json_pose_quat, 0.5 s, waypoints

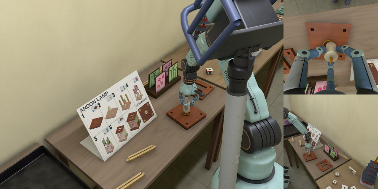R 449 -133 96, -5 1 -100, 40 91 -1, 32, tips 0 -23 146, 21 12 146, -22 12 147. Base. Camera -343 713 1104, 64 -44 -63, -58 -81 -2
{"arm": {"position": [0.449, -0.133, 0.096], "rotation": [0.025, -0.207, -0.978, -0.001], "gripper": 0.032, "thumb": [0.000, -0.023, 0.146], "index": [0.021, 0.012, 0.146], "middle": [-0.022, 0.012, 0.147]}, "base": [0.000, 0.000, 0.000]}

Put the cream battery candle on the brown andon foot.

{"arm": {"position": [0.451, -0.146, 0.091], "rotation": [0.001, -0.215, -0.977, 0.002], "gripper": 0.017, "thumb": [0.000, -0.018, 0.145], "index": [0.017, 0.009, 0.145], "middle": [-0.017, 0.009, 0.145]}}
